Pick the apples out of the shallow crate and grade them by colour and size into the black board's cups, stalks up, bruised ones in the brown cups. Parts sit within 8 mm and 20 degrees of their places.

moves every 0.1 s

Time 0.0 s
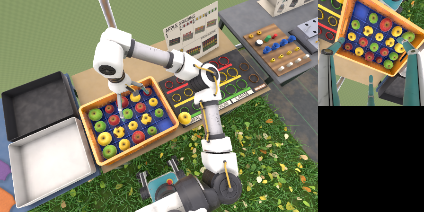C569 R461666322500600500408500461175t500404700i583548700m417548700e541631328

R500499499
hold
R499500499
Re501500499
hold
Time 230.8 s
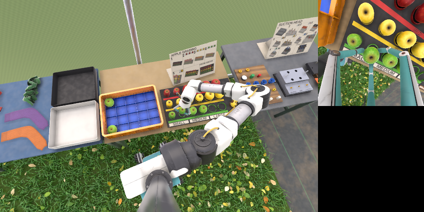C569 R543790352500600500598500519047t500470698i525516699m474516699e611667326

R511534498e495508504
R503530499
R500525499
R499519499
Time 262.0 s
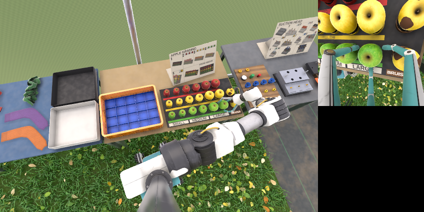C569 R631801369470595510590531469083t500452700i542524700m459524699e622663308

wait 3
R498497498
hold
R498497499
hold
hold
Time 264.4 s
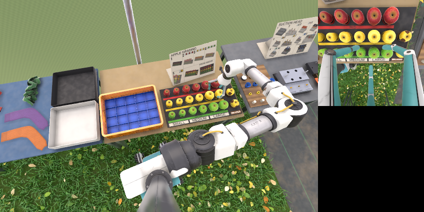C569 R601756380500600500594500467083t500452700i542524700m458524699e626649301

hold
hold
hold
hold
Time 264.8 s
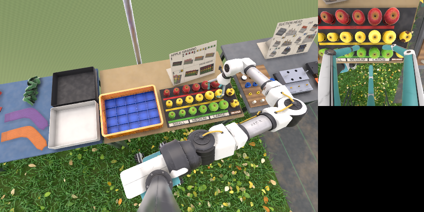C569 R600756380500600500595500467083t500452700i542524700m458524699e626650301

hold
hold
hold
hold
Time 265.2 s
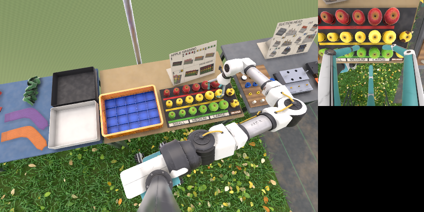C569 R600756380500600500595500467083t500452700i542524700m458524699e626650301

done
